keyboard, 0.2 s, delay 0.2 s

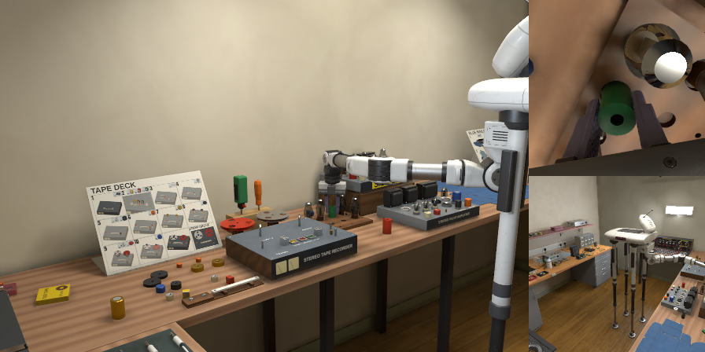R 271 566 1943, 0 100 0, 97 0 -24, 32. Base. Camera 610, -1 21 98, 100 3 0

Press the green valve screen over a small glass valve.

> d6 r34 s1 q1 x31
